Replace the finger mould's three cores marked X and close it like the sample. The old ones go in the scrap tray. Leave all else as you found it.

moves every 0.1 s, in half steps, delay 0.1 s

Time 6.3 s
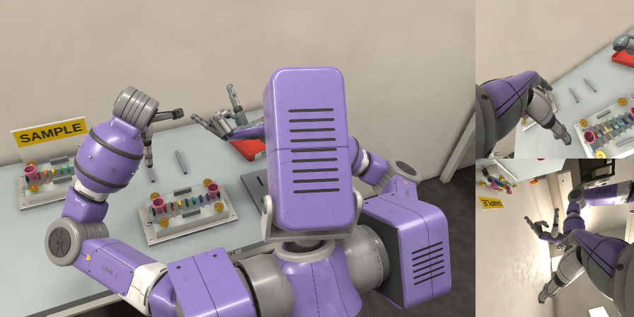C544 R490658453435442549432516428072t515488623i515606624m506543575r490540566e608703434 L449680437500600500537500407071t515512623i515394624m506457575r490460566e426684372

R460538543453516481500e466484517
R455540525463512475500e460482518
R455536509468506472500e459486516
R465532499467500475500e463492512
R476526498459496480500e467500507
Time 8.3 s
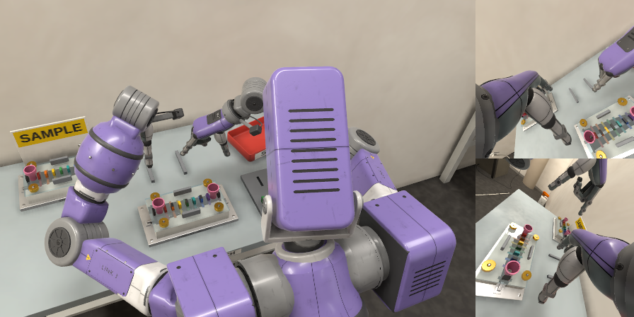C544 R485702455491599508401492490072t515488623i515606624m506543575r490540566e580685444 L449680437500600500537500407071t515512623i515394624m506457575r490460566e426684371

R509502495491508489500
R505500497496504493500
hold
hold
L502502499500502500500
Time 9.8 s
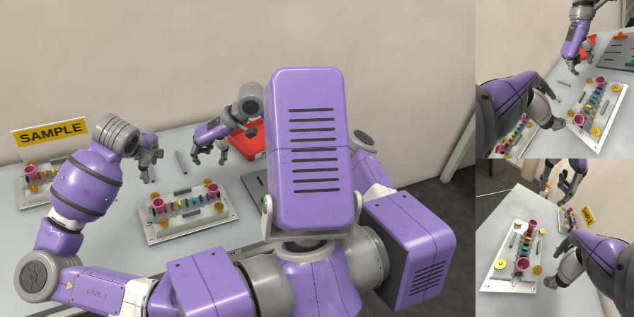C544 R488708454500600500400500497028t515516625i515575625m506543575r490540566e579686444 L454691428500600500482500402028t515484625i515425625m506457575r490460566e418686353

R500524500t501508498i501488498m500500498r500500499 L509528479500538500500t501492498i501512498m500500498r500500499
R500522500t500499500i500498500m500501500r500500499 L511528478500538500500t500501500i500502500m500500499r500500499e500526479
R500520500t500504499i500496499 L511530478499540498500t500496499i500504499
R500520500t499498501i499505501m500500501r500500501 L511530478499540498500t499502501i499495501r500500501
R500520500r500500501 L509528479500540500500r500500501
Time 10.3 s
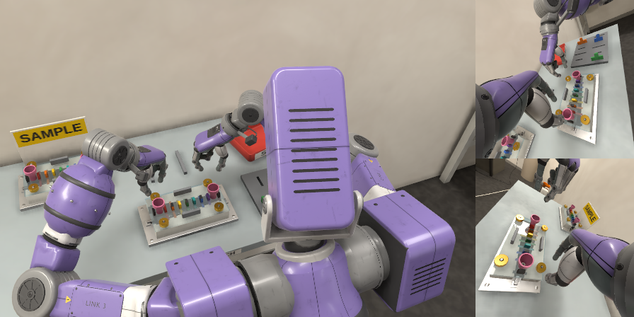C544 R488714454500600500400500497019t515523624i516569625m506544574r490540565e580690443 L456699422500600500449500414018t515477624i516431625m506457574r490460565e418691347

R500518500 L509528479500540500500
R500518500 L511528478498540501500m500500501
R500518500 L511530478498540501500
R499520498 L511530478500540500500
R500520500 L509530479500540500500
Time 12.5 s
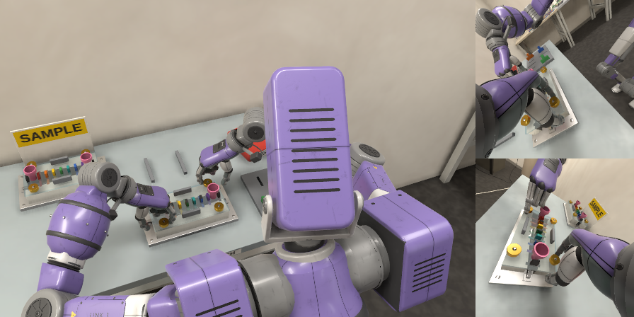C544 R492725450499600500400499497028t515521625i513584626m506543575r490540566e586696442 L456725414501600500407501463027t515479625i515417626m506457575r490460566e420703340

R548502487i502482499 L450500496499500503500i500517499
R537502504i500480498 L469500485i503520499
R508500507i500493499 L493502492i501508499
R488500507i500502500 L512500498i500499500
R479500519i499505501 L525500491i500496501
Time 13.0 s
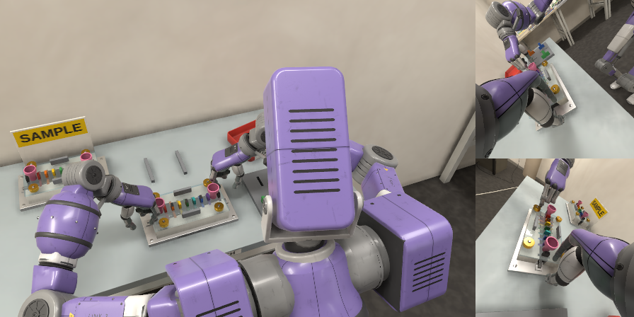C544 R498725448499600500400499497020t515521625i515567624m506543574r490540566e594696441 L448725413500600500407500463019t515479625i515432625m506457574r490460566e420701340

R478500531 L532500480
R467500535i499505501 L544502480i500495501e497496483
R453502531i498512502 L553502488i499490501
R453506515i497518503 L546504504i499485502
R463506496i497525504 L529504516i498482502
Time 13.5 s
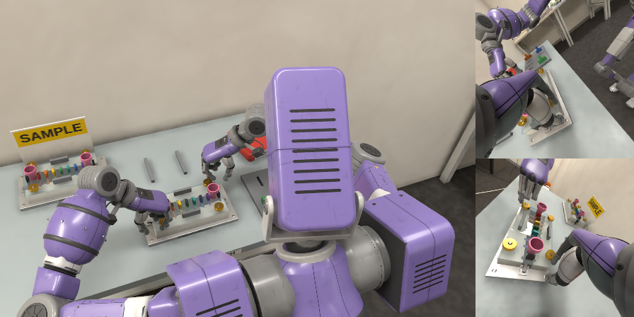C544 R491724455500600500400500497014t515521625i517556622m506543574r490540566e586695442 L458724410499600500407499463018t515479625i516435624m506457575r490460566e419701337

R486506487i497524503 L506500510i499493501
R510498490i500505500 L488498502i500501500
R522498483i501495500 L475498509i500505500
R523500471i501492500 L468500520
R532500468i501493500 L454500521
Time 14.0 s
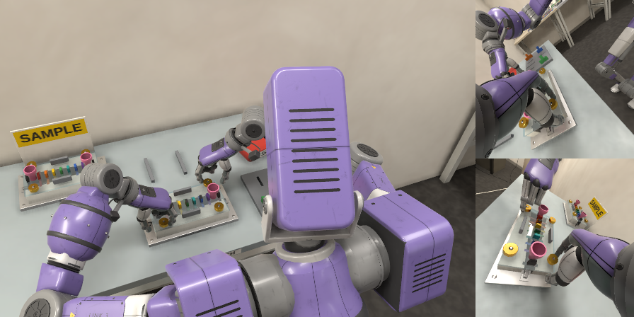C544 R491724451499600500400499497026t515521625i514580626m506543575r490540566e584696442 L457725412500600500407500464025t515479625i515422626m506457575r490460566e420702340

R545502470i502488499 L443500513i499510499
R546502488i502482499 L450500496i501517499
R535502505i500481498 L469500485i503520499
R508500507i500495499 L494502490i501508499
R488500507i499502500 L514500497i500499500
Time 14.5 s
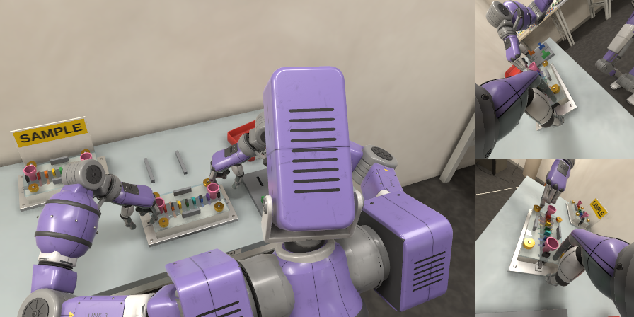C544 R499725448499600500400499497020t515521625i516568625m506543574r490540566e593697440 L448725413500600500407500463020t515479625i515432625m506457575r490460566e420701340

R479500519i499505501 L525500491i500496501
R478500531 L532500480
R467500535e463488507 L546502479i500495501
R454502533i498512502 L554502490i499490501
R452504516i497519503 L546504504i499485502
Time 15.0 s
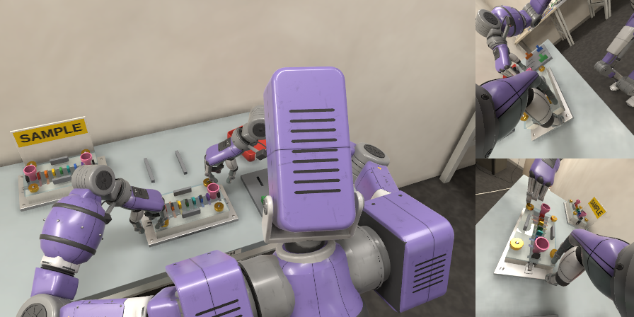C544 R494724453500600500400500496014t515521625i517556622m506543574r490540566e588696441 L455724410499600500407499463016t515479625i517440624m506457575r490460566e419701337

R462506498i497525504 L529504516i498483502
R486506487i497524503 L503500510i499493500
R510500490i500505500 L488498502i500501500
R521498481i501495500 L476498511i500504500
R521500472i501492500 L471500521i500504500
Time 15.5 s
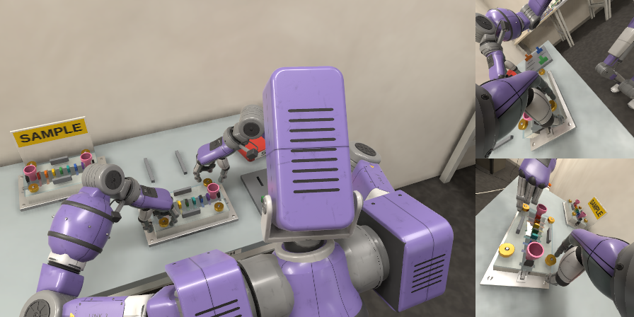C544 R490725453500600500400500497026t515521625i514580626m506543575r490540566e583695442 L458724412500600500407500463024t515479625i515424626m506457575r490460566e420702339

R531500469i501493500 L456500520i500505500
R546502472i502488499 L444500511i500510499
R548502487i502483499 L450500496i501517499
R535500505i500481498 L469500485i503520498
R508500507i500495499 L494500490i501508499
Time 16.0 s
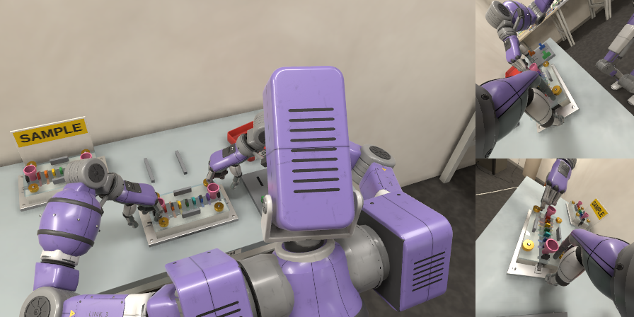C544 R498724447499600500400499497022t515521625i516571625m506543575r490540566e592697441 L448724414500600500407500463022t515479625i515428625m506457575r490460566e420701341

R488500507i499502500 L512500498i500499500
R479500519i499505501 L525502491i499496501
R476500532 L532502480i499496501
R467500535 L543500478i500495501
R454502533i498512502 L553502488i500490502
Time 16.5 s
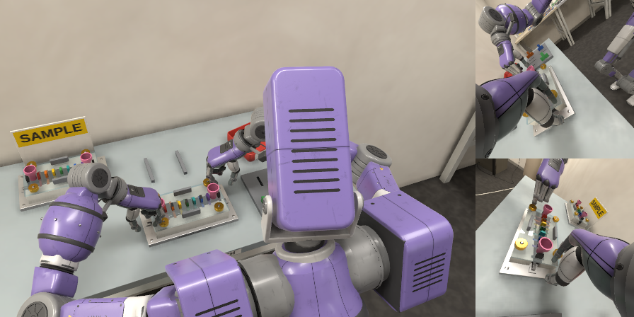C544 R495724451500600499400500496016t515521625i517560623m506543574r490540566e590696441 L452724411499600500407499463017t515479625i515437624m506457575r490460566e419701338

R453506515i497519503 L547504506i499485502
R463506496i497525504 L531504515i498481503
R486506487i498523503 L503500510i499493500
R510498490i500504500 L487498501i500502500
R522498483i500495500e526496501 L475498509
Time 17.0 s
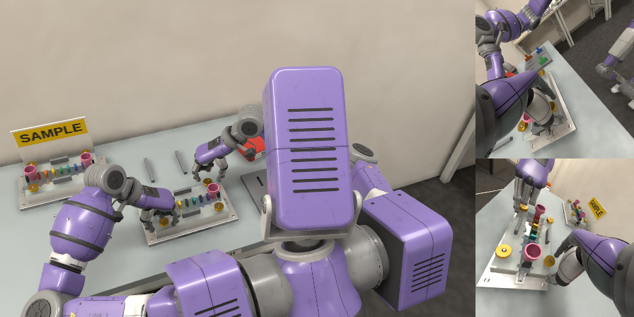C544 R488724453500600499400500496026t515521625i514581626m506543575r490540566e582696442 L459724411500600500407500463024t515479625i515423626m506457575r490460566e420703340

R524500473i501492500 L471500521i500504500e498492513
R531500469i501493500 L457500522
R545502470499500498500i502488499 L442500512i499510499
R546502488i502482499 L450502496i500517499
R535502505i501480498 L469502485i503520498
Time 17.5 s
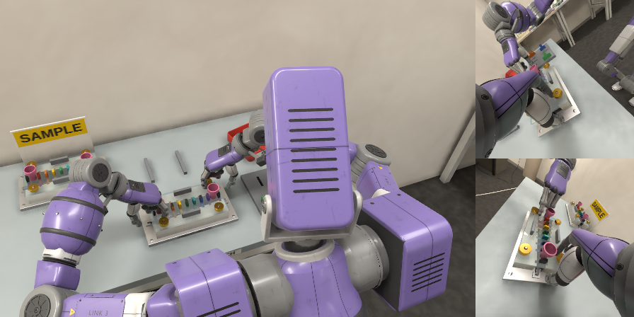C544 R496724447500600500400500496026t515521625i515579626m506543575r490540566e590696441 L450724415500600500407500463026t515479625i513420626m506457575r490460566e420701342

R508500507i500494499 L495500491i501506499
R488500507i499502500 L512500498i500498500
R479500519i499505501 L526500490
R476500532 L534500479i500497501
R467500535i499506501 L545502477i500495501
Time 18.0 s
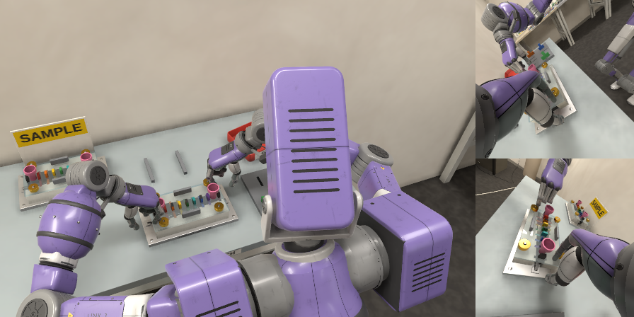C544 R496724450500600499400500496018t515521625i517564624m506543575r490540566e591696441 L451724412499600500407499463019t515479625i515434624m506457574r490460566e419701339

R455502530i498512502 L553504488i500490502
R455506514i497519503 L545504507i499485503
R461506496i496525504 L530504517i498483503
R475508489i497525503 L513502511i499495500
Ri500506500 Li500502499
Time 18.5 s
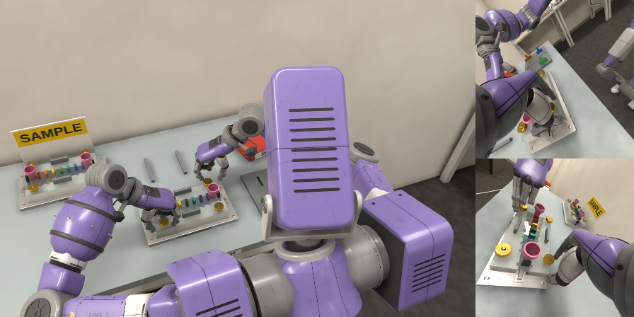C544 R488724454500600499400500497024t515521625i514576626m506543575r490540566e582695442 L461724412500600500407500463024t515479625i515424626m506457575r490460566e420702340

Ri501495500 Li500504499
Ri501492500
Ri501494500 L500500500i500502500
hold
hold
hold
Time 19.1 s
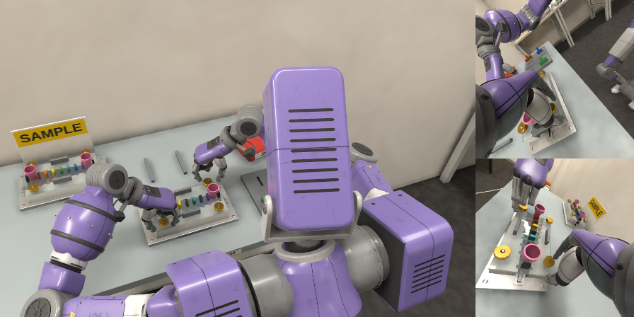C544 R487724454500600500400500497023t515521625i515573626m506543574r490540566e581695442 L461724412500600500407500463022t515479625i515428625m506457575r490460566e420702340

R508498498 L490500499
R518498495 L481498499
R521498484 L473498508
R523500471 L468500520
R533502465i500495500 L454500521
R545502470i502489499 L445502512i499510499
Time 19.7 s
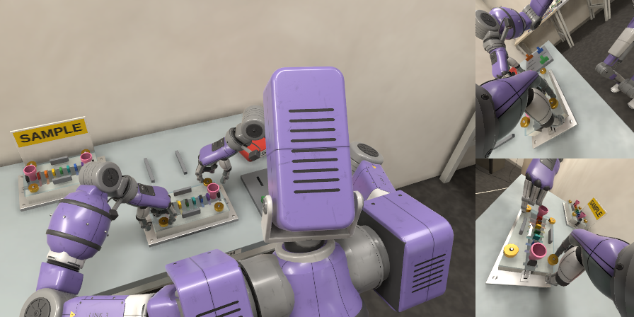C544 R491724451499600500400499497027t515521625i514582626m506543574r490540566e585696442 L457724413500600500407500464026t515479625i516419626m506457575r490460566e420702341

R546502488i502482499e545496495 L451500498i500518499
R535502505i501480498 L469500485i503521499
R508500507i500494499 L494500490i502509499
R488502507i499502500 L514502497500500500500i500499500
R479500519i499505501 L525502491i500495501
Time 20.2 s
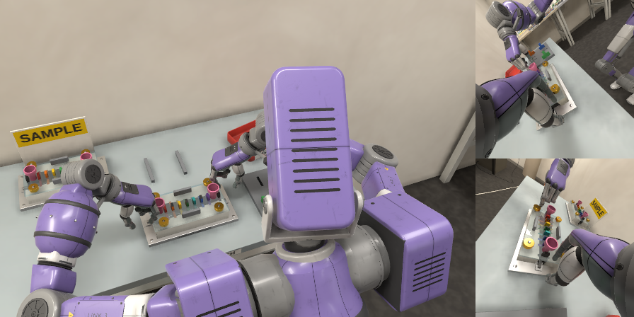C544 R499724448500600500400500497020t515521625i516567625m506543574r490540566e594696441 L448724413500600500407500463019t515479625i515433625m506457574r490460566e419700339

R478500531 L532500480
R467500535i499506501 L544500480i500495501
R454502533i497512502 L554502490i499490501
R452504516i497519503 L547504506i499486502
R462506498i496526504 L529504516i498482503
